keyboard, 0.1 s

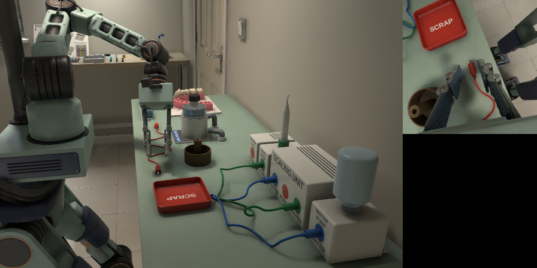R -121 385 901, 5 85 -53, -100 -1 -10, 36. Base. Camera 450, 0 35 94, 100 0 0

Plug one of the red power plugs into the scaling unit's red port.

> f8 w1
